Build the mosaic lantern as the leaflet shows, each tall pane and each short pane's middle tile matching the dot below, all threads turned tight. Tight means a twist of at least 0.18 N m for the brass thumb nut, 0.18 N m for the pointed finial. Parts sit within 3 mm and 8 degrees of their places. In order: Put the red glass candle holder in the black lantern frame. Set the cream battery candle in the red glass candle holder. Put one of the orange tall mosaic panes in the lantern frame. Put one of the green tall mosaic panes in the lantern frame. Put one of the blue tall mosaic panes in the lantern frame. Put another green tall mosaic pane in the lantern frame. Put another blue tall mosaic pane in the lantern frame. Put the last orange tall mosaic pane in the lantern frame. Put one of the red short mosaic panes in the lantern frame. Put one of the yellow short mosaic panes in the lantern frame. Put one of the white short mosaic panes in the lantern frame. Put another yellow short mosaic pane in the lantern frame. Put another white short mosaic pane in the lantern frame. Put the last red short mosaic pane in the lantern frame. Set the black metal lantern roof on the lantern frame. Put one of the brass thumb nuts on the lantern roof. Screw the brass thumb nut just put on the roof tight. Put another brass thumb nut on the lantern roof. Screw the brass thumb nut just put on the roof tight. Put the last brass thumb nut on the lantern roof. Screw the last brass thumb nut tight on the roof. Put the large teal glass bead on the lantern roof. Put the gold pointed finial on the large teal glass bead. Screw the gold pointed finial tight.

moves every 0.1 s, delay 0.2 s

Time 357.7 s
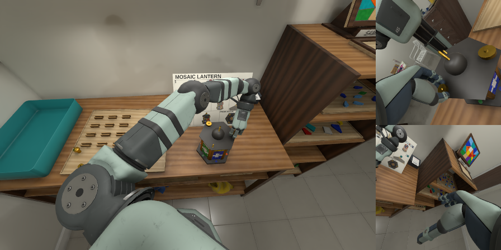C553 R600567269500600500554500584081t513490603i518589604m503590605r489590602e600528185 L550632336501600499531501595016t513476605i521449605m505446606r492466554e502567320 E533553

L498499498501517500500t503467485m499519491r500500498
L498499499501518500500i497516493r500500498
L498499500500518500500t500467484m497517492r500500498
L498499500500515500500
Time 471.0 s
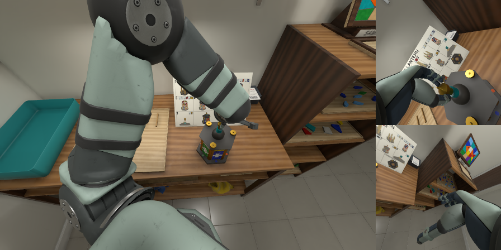C553 R600567269500600500554500584081t513490603i518589604m503590605r489590602e600528186 L534614335500600500480500402026t513480605i520442605m505442606r492466555e486514293 E533553

Lt500493498i500503499m500503498e498502505
L498500500500502500500t501486496i500505498m500506497r500500498
L498500499500505500500t501481494i499507497m500508496
L499499499500516500500t501483495i499507498r500500497
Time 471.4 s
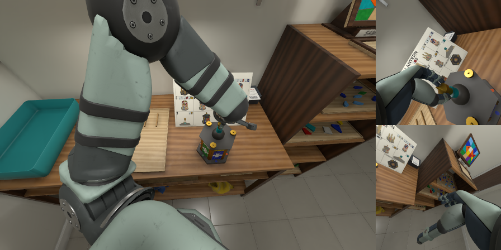C553 R600567269500600500554500584081t513490603i518589604m503590605r489590602e600528186 L534614336499600500478500403022t513479605i520444605m505444605r492466555e485515294 E533553

L499499500500528500500t501483495i499508498m499509497
L498499500500539499500r500500498
L497499499500546499500t500486496i499506499m500507498r500500498
L497500499500550500500t500488497i499505499m500506498r500500498
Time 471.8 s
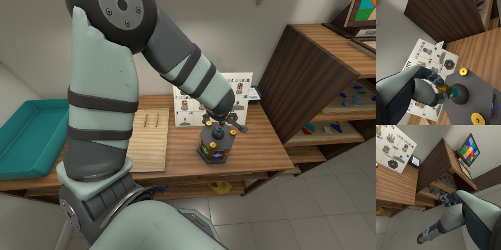C553 R600567269500600500554500584081t513490603i518589604m503590605r489590602e600528186 L533614335500600500441500419021t513478604i520445605m505444605r492466552e473514301 E533553

L498500499500552500500t500487496i499507498m500507497r500500498
L498500498500554500500t500485496i499508498m500508497r500500498
L498499498500554500500t500483495i499509498m500509497r500499498
L498500499500553500500
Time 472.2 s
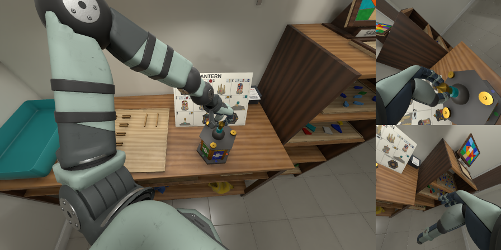C553 R600567269500600500554500584081t513490603i518589604m503590605r489590602e601528186 L534614335500600501401500484021t513478604i520444605m505443605r492466549e457521313 E533553

L498500499500553500500
L498499499500553500500r500499499
L498500499500552500500
L497500499500552500500
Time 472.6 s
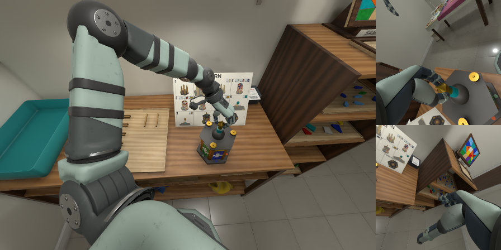C553 R600567269500600500554500584081t513490603i518589604m503590605r489590602e600528185 L533614335501600500421500561021t513478604i520444605m505443605r492465547e463529319 E533553

L497500499500552500500
L497500500500552501500
L497499500500552501500
L498499500500552500500t501486496i499507498m500508497r499499500
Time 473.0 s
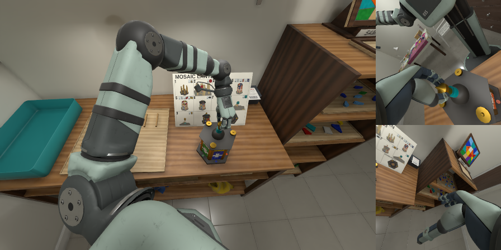C553 R600567269500600500554500584081t513490603i518589604m503590605r489590602e600528185 L533614335501600500489500599021t512478604i520445605m505443605r492465547e480537321 E533553

L498500500500553500500t501489497i499505498m500507497
L498500500500552500500e538508480
L498499500500551500500m500507498
L499499500501544500500m500506498
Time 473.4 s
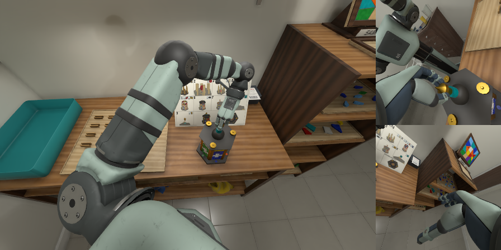C553 R599567269500600500554500584081t513490603i518589604m503590605r489590602e600528185 L533614335500600499565501576022t512478604i519445605m505444605r491464547e496542315 E533553

L498499501501535500500
L498499500500519500500
L498499500500506500500t501487497
hold
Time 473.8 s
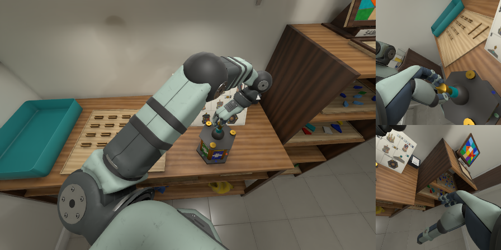C553 R599567269500600500554500584081t513490603i518589604m503590605r489590602e600528186 L533614336500600499594501534022t513479604i519445605m505444605r491464547e506542306 E533553

hold
Lt501489497
L498498500t500496499i500502499m500502499
L498497500t500501500i500499500m500499500
L498496500500497500500
L498497499500486500500t500501500i500499500m500499500
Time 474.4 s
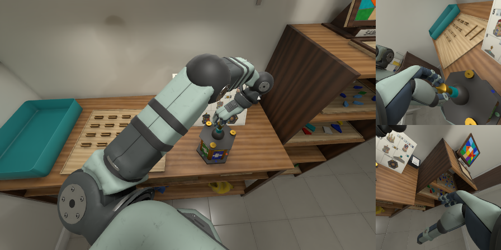C553 R599567269500600500554500584081t513490603i518589604m503590605r489590602e600528186 L533614336500600499594501533023t512479604i520444605m505443605r491464547e507542305 E533553

L497499499500473500500t500501500i500499500
L497500499500461500500t500503500i500497500m500498500
L497500499500452500500t500505500i500494501m500495500r500501502
L497500498500448500500r500501504
